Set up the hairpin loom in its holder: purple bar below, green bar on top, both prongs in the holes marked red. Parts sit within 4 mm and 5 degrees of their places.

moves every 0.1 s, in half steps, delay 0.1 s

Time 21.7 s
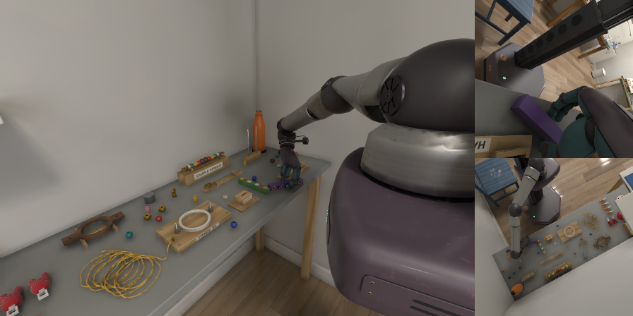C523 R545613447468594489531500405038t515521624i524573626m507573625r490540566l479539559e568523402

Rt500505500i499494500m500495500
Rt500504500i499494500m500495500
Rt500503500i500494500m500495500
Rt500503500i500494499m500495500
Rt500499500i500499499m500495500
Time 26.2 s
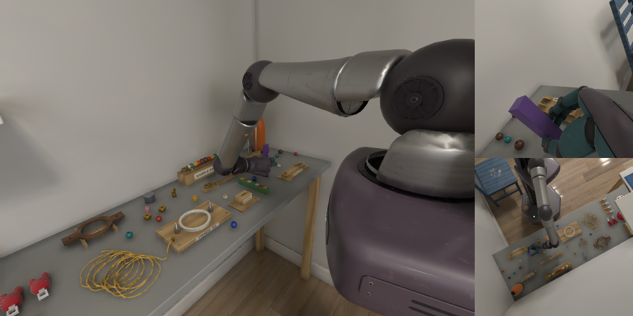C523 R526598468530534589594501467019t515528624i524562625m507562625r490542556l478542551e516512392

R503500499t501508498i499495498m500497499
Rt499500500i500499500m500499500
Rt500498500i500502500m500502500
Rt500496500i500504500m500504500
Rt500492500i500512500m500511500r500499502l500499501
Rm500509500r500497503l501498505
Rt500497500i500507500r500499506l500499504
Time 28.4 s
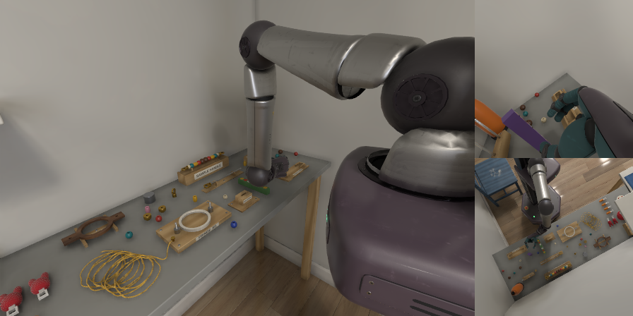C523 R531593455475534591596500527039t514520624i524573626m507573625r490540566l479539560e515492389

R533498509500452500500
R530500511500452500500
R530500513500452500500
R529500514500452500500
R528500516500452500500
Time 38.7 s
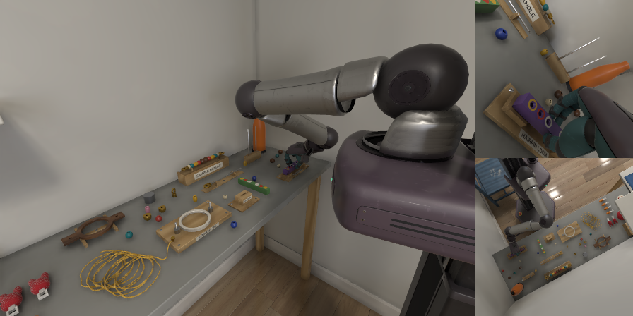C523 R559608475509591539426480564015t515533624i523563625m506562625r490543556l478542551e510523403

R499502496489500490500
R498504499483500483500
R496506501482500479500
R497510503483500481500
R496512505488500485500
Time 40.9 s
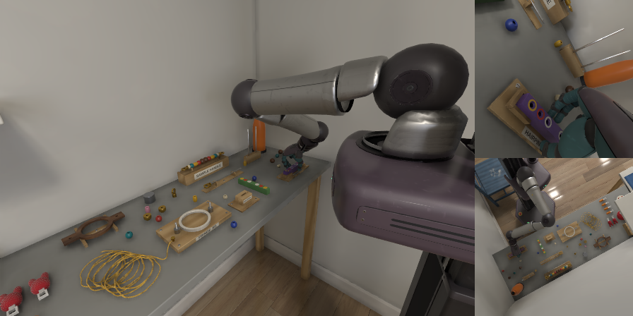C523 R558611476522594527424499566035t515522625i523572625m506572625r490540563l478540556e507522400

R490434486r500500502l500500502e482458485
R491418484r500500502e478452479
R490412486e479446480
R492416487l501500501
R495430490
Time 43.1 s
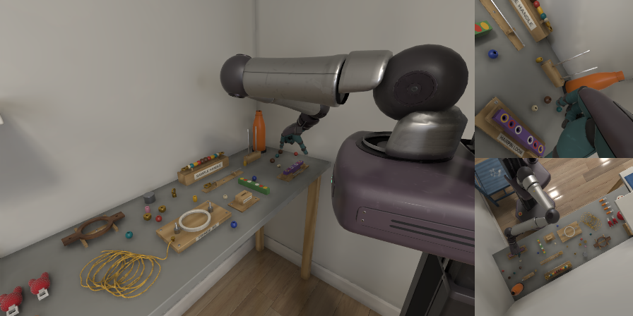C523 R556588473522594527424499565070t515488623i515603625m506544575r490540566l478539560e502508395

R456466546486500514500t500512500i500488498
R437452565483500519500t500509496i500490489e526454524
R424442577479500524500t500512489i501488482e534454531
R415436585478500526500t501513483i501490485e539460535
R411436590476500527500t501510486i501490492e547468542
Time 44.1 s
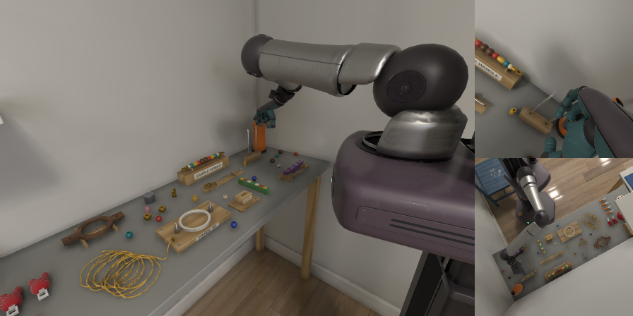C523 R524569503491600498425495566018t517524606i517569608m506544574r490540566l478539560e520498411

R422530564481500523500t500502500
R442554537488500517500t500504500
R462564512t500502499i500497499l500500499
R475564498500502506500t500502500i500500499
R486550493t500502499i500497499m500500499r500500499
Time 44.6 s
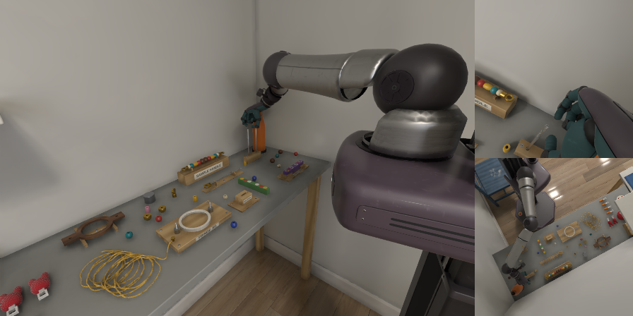C523 R510576513479597487426493567014t517526606i517565607m506544574r490540566l478539559e531509419

R491530495t501501501i500501501m500499500r499500500l501500500
Ri500501501m500500501r499500500
Rm500500501r500500501
R501500496
hold
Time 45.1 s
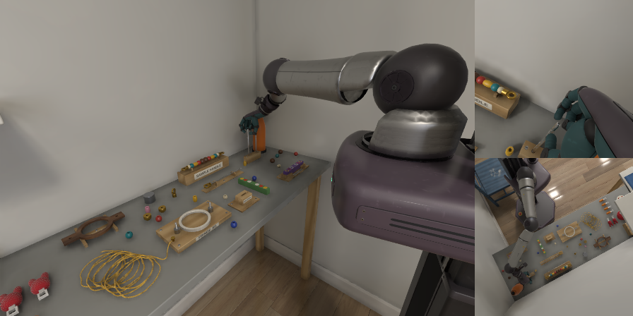C523 R509582512478597488427492567013t518527607i518566608m506543575r490540566l479539559e530511419

hold
hold
hold
R501496496
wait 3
R501498498t500505500i501495500
R501500498
Ri501495500
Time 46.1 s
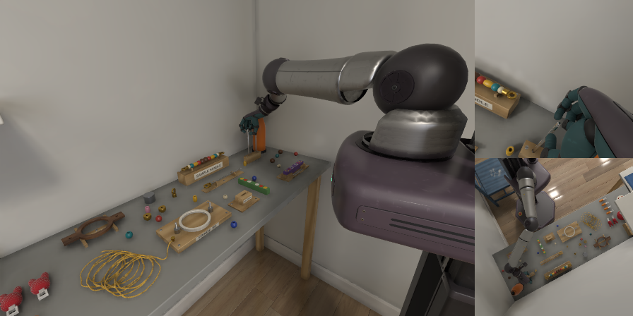C523 R509582512478597488427491567009t518530607i518564608m506543575r490540567l479539559e530511418

R501500498t500502500i500495500
Ri500495500
Rt500502500i500495500
Rt500503500i501495500
Rt500504500i501495500
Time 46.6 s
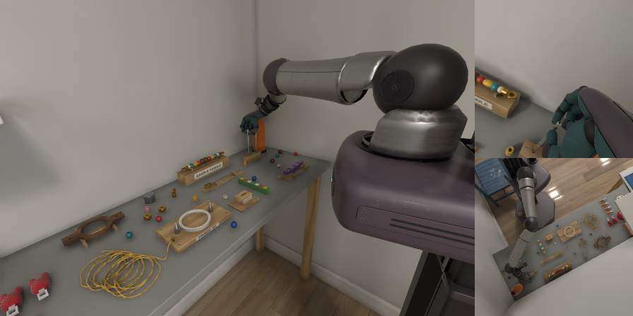C523 R509582512478597488427492567002t518534607i519557608m506543575r490540567l479539559e530511419

Ri501495499
Rt500499499i500499499
R501492498t500501498i500498498m500500499r500500499
R501488498t500504497i500496497m500500497r500500497l500500498
R501482496t501506497i501495497l501500497
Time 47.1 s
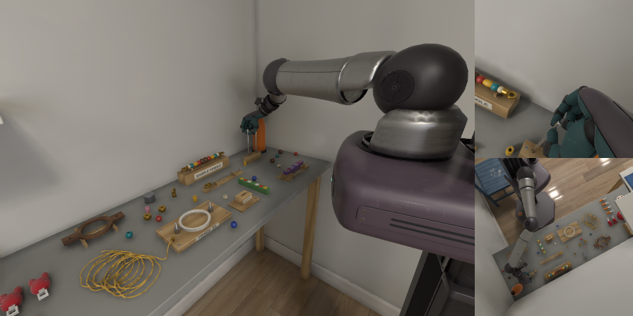C523 R509582512478597488427492567000t518535606i519553608m506543574r490540566l479539559e530511419

R501480496i501495498m500500497r500500497
R501484496m500500497r500500497l501501497
Rm500500497r500500497
Rt501506497i501494497m500500497r500500497l500500498
Rm500500497r500500497l500500498
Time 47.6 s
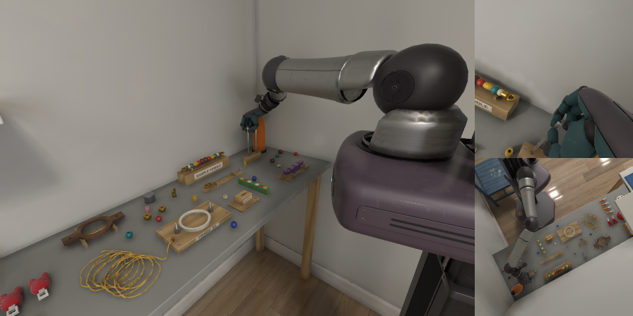C523 R509579512478597488427491567000t518536606i519552608m506544569r490540561l479540555e530509418

hold
Rm500500497r500501497l500501498
R501488498
R501470498m500500497
R501452496
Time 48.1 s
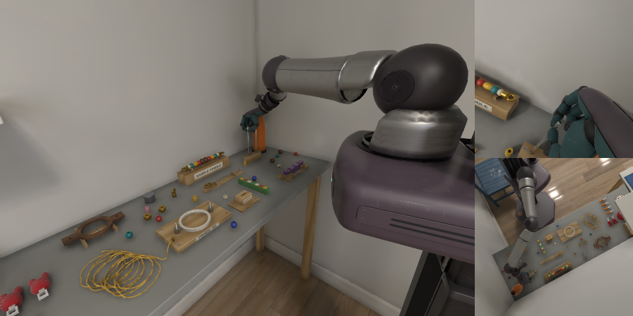C523 R509578512478597488427491567000t518536606i519552608m507544565r490541557l479540552e530508418

R502442494m500501498r499501499l500501499
R515446482500506500500
R536458464500516500500
R560472438500528500500r500502499e433444449
R578484417500538500500e425444437
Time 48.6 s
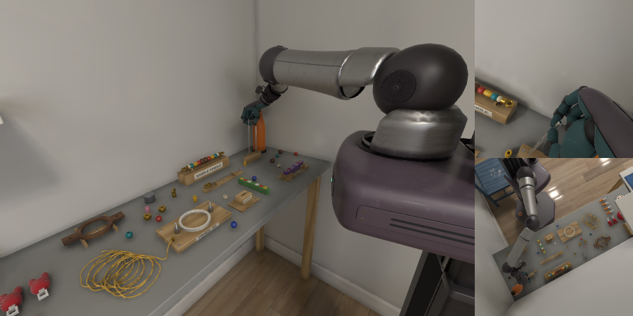C523 R512569510477597489430491571000t518536606i519552608m507545563r490542556l478541551e523499414

R591492405501544498500e428448434
R597498400501546498500e438450436
R599498399501546498500e450454442
R602500398500546500500e459460447
R599500399498546499500e464466451
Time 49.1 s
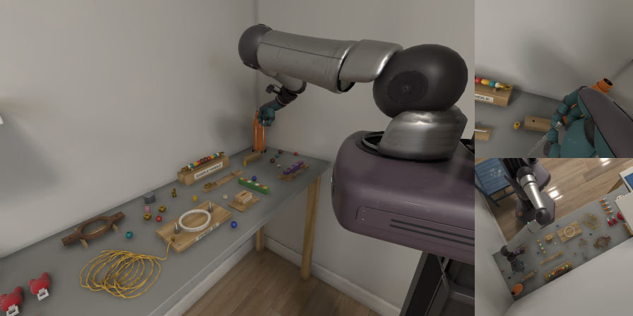C523 R530567491475597498455491589000t518536606i519552608m507545563r490543556l478541551e511489401

R598500401498546499500e472470458
R589504409499544497500e478476465
R581510420501538498500e485486476
R560522438501528498500e486500485
R537534462500516500500e494516500
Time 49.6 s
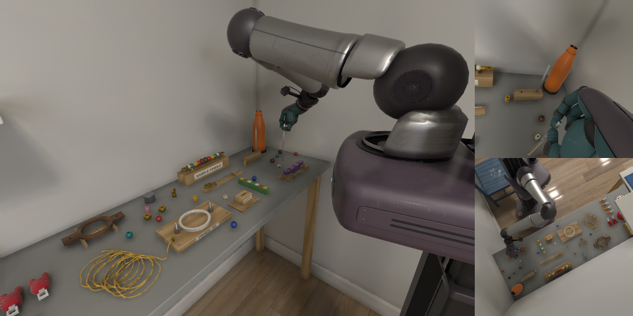C523 R549568473476597505484490598000t518536606i519552608m507545563r490543556l478541551e507485394

R517534483
R506524494
hold
R503502499
hold
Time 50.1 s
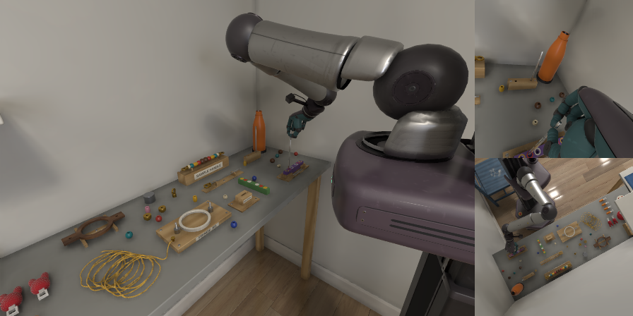C523 R552574470476597506489491599000t518536606i519552608m507545563r490543556l478541551e506487395

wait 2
R503498499500502500500
R502498501
hold
R500500500
hold
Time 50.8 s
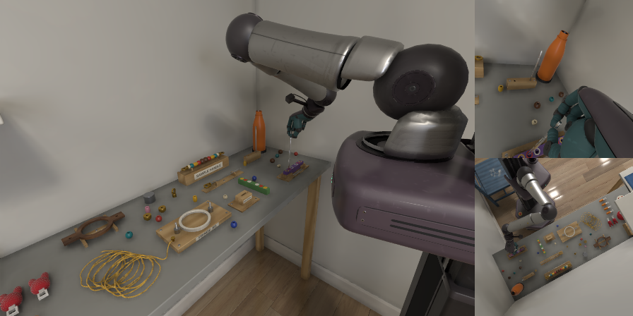C523 R552574470476597507490491599000t518536606i519552608m507545563r490543556l478541551e506487395

hold
R503500499501500498500
R503500499501500496500
R503502499
R503502499
R503504499
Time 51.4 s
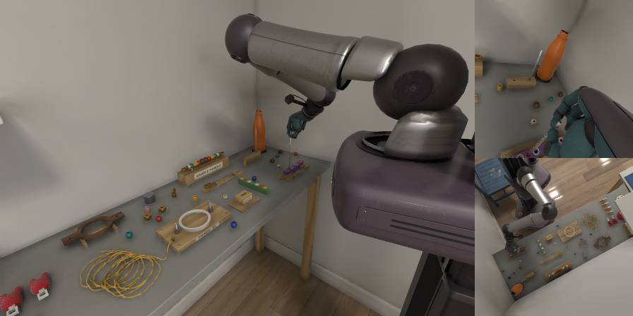C523 R552574470478597507490490599000t518536606i519552608m507545563r490543556l478541551e506488395

R503506499
R501510498
R501512498
R501510498
hold
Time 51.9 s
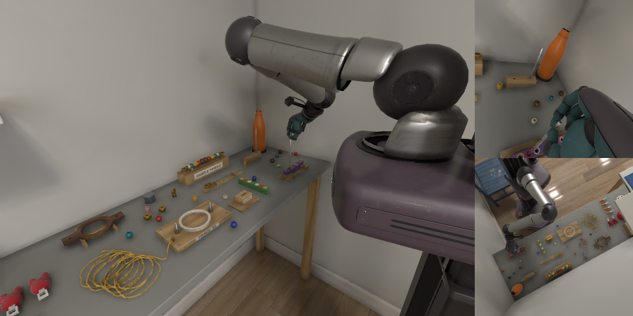C523 R552576470478597507490490599000t518536606i519552608m507545563r490543556l478541551e506489395

hold
hold
R501504498
R501510498
R501514498
R501516498
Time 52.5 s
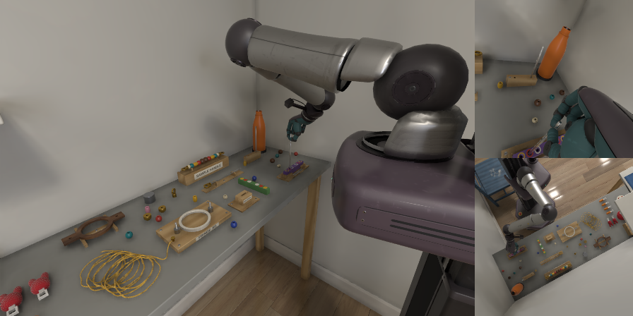C523 R552578470478597507490491599000t518536606i519552608m507545563r490543556l478541551e506490396

R499512502497500497500
R496506505496500494500e493508495
R494502504496500494500e492506493
hold
R500498500
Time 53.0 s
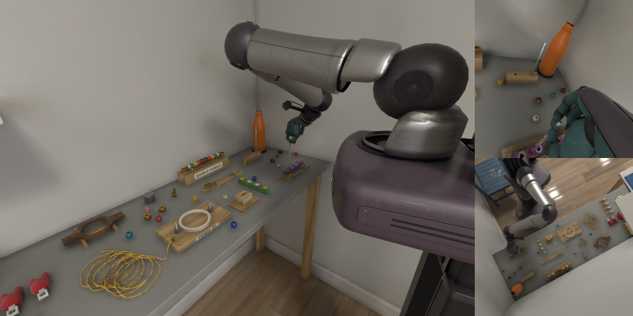C523 R551580471480598505489493599000t518536606i519552608m507545563r490543556l478541551e505491395

Rt501506498i501494496
hold
hold
Rt500503499i500497498
Rt500500499i500499500
Rt500498500i500502500
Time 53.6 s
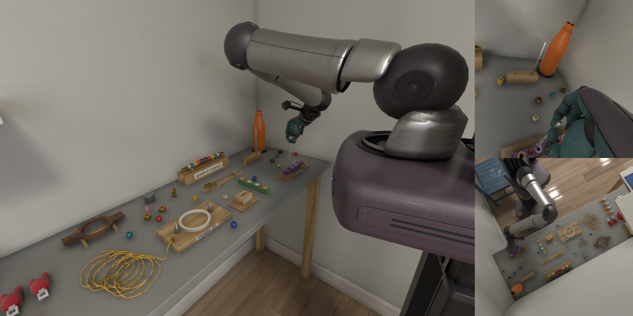C523 R551580471480598505489493599000t518535607i519552608m507545563r490543556l478541551e505491395

Rt500495501i500504500
Rt500489500i499514500m500499503r500499502l500499501
Rt499491500i498513500m500499506r500497503l501497503
Rt500497499m500500507r500499505l500498505
Rt500502500m500500506r500499503
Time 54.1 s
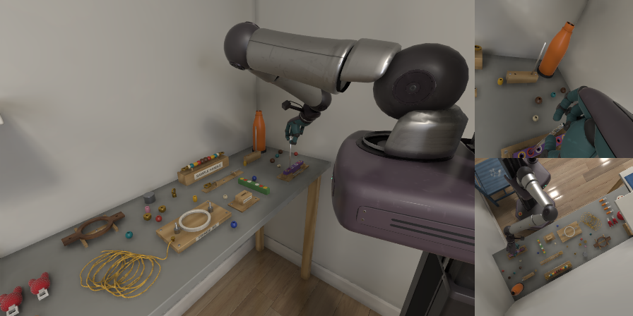C523 R551580471480598505489493599015t517525607i518566608m507544568r490541559l479539554e505491395

R503486497m500500505r500500502l500500502
R508460496m500500504r500500502l501500502
R493440495505502498500r500500502e491464471
R458436494515506495500r500500502l501500502e461468431
R415452494527512490500r500500502l500500502e429490388
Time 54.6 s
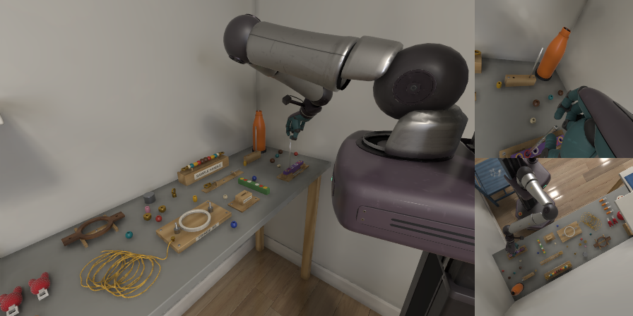C523 R550572471482598508491491599013t518527607i517567608m507544574r490541563l479539557e503487391

R381472494534516489500r500500502e412520359
R370488503538522488500r500500502e413548349
R372496514537528490500l500500501e425566353
R383498531534534493500r500499501e448562382
R398500549530540498500
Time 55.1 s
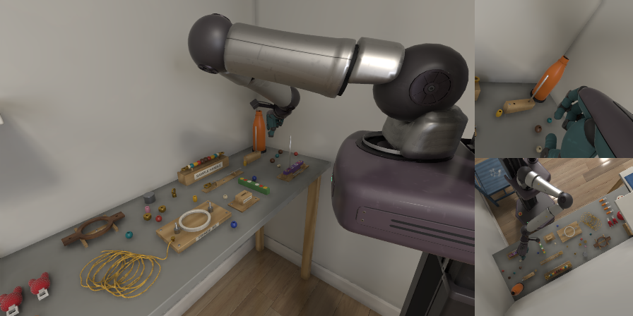C523 R525569474493594533504467594013t518528607i517567608m507544574r490541565l478539559e488494363

R417500566522544504500
R437502584511548510500
R462500597499546515500
R485498609491544520500
R511496620481540523500
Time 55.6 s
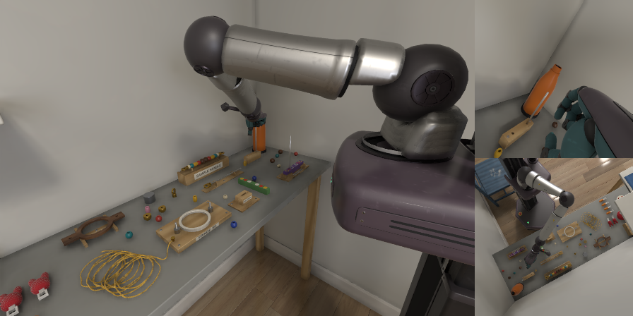C523 R513569491499591541536462585013t518528607i517567608m507544574r490540566l478539560e491489371

R531494630476534526500
R546494633471528528500
R554500629471520528500
R547514608477514524500
R530536576484508516500
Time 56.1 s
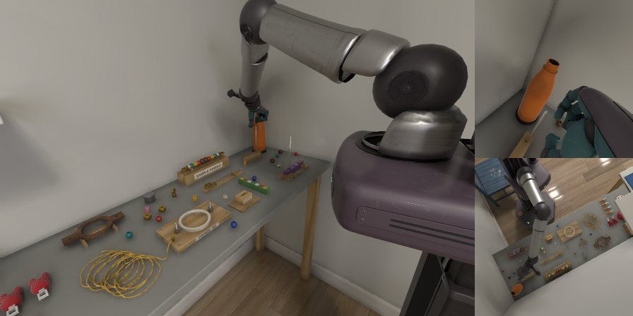C523 R520571517489596524557486581013t518528607i517567608m507544574r490540566l478539560e521479405

R511554546492504510500
R498560525
R495550513
R496530505
hold
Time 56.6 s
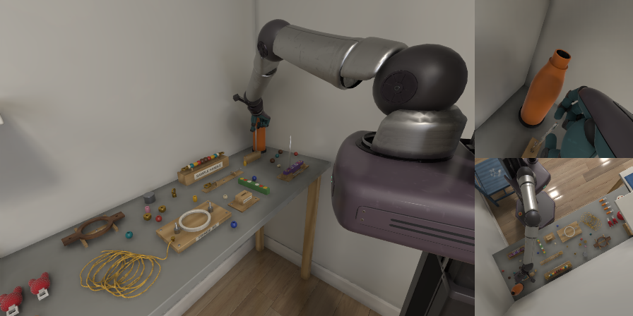C523 R520581523485597521559492580013t518528607i517567608m507544574r490540566l478539560e527489413

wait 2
R501498496
hold
Rt500505500i501495500
R503500499
Ri500495500
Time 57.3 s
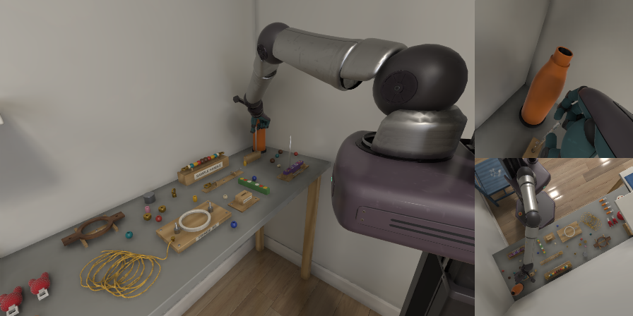C523 R520582523485597521559492580008t518531607i518563608m507544574r490540566l478539560e526490413

Ri500495500
Ri500495500
Rt500501500i501495500
Rt500503500i501495500
Rt500504500i501495500
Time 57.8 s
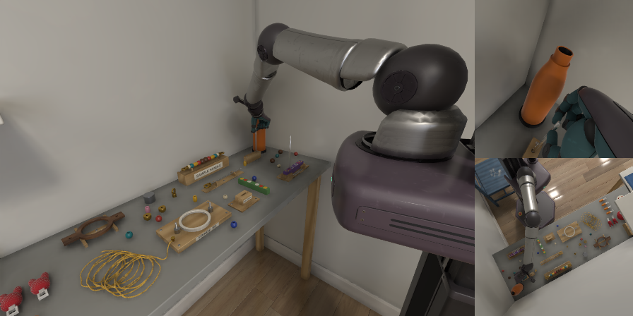C523 R521582524485597521559492580002t518534607i519556608m507544574r490540566l478539560e527490413

Ri500495500
Rt500503499
R501496496t500500498i500498498
R501490496t500502497i501496496m500500498r500501498l501501498
R501484498t500504497i501495496m500500497r500500497
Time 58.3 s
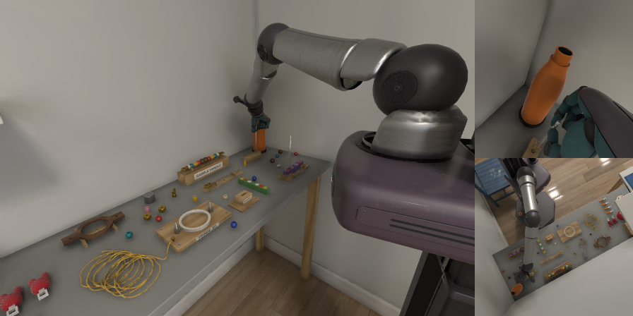C523 R521582523485597521559492580000t517535606i519553607m507544573r490540565l478539559e527490413

R501480498t501505498m500500497r500500497l501501497
R501482498t501505498i501495498m500500497r500500497
Rm500500497r500500497l500500498
Rt501506498m500500497r500500497l500500498
Rm500500497r500500497l500500498
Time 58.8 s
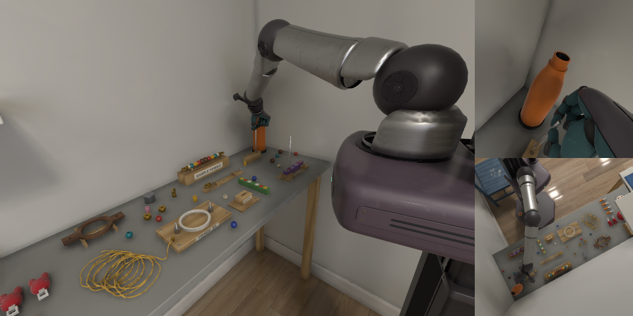C523 R521579524485597521559492580000t518536606i519552608m507544568r490540561l479540555e527488413

hold
Rm500500497r500501497l500501498
hold
Rm500500497l500501498
R501496496
Rm500501498r499501499l500501499
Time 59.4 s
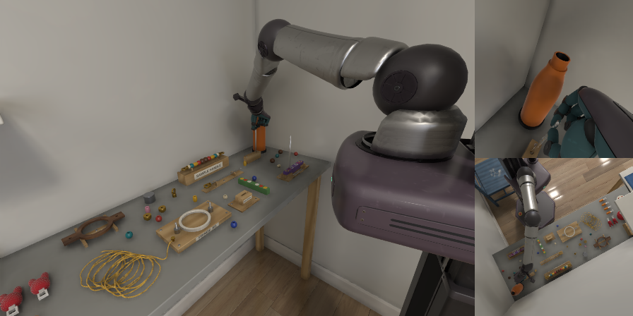C523 R521579524485597521559492580000t518536606i519552608m507544563r490541557l478541552e527488413

hold
hold
R501480496
R501462496
R501446496
R507442492
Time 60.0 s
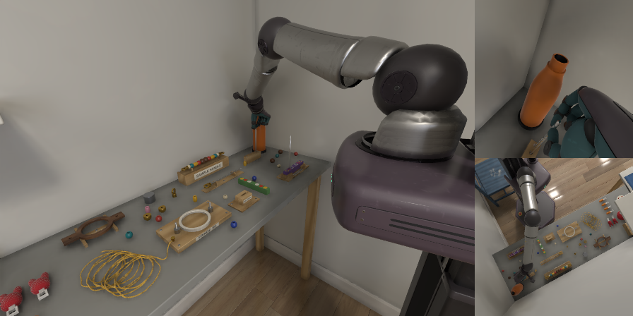C523 R521576523485597521559492580000t518536606i519552608m507545562r490542556l478542551e527484412

R526452475
R549464456500498500500
R574478435501496498500e513424469
R591488422501494498500e516422465
R599496412500492500500
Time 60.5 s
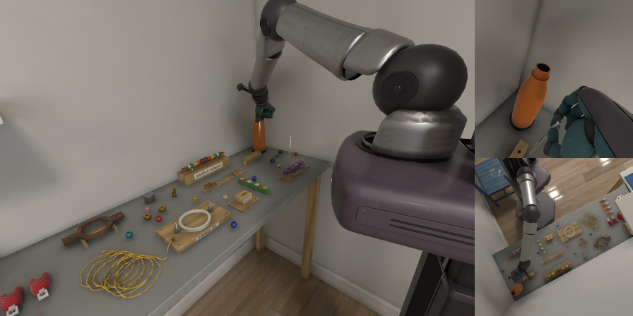C523 R529568516485597521558491581000t518536606i519552608m507545562r490542556l478542551e529471406

R604498409500492500500
R604498409500492500500
R604498409500492500500
R602498409500494500500
R601500412500494500500
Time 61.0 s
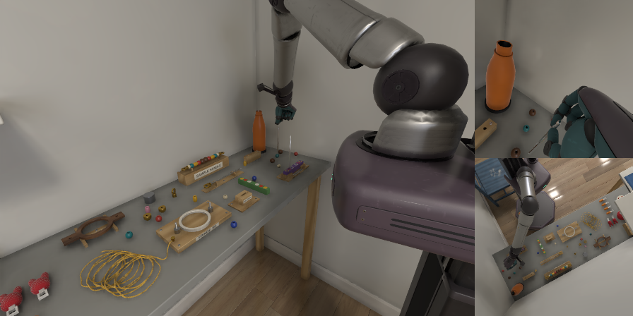C523 R550568499484597521553491584000t518536606i519552608m507545562r490542556l478542551e533459400

R589506421501494498500
R574514435
R549528456
R528534476500498500500
R512530489
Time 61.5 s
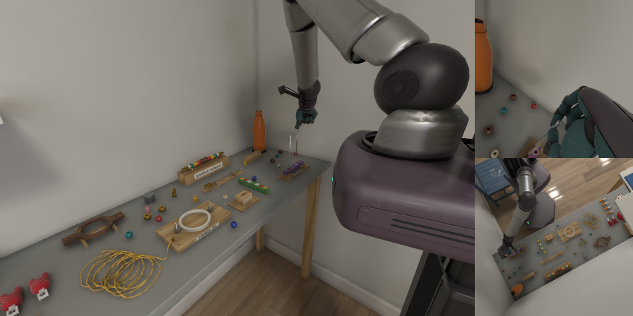C523 R565570485484597521550490586000t518536606i519552608m507545562r490542556l478542551e535458400

hold
hold
hold
hold
R500500500498500499500
R499504502
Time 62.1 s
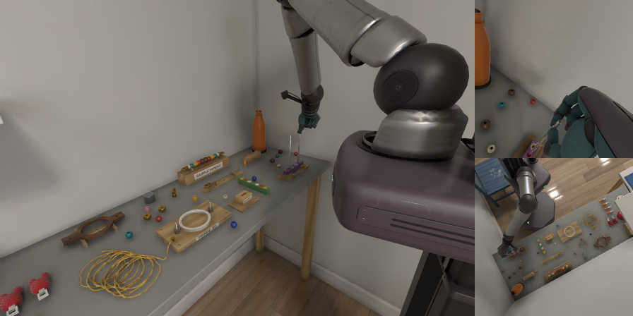C523 R566574484484597520550490586000t518536606i519552608m507545562r490542556l478542551e534459401

R502506501
R503508499
R501510498
R501510498
R501508498
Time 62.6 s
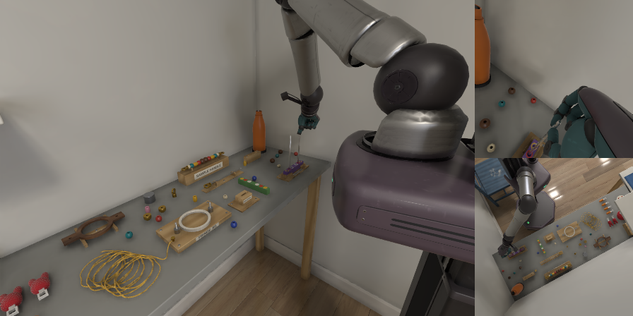C523 R566575485484597520550491586000t518536606i519552608m507545562r490542556l478542551e534461402

hold
hold
hold
R501506496497500501500
R499512496
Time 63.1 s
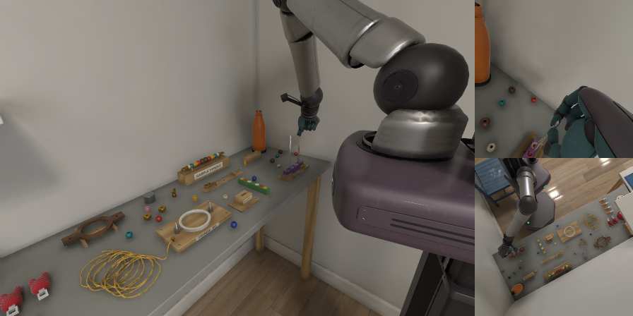C523 R566577485484597519550491586000t518536606i519552608m507545562r490542556l478542551e534461403

R501516496
R501516498498500499500
R497510501497500497500
R494504504496500494500
R494500504496500494500
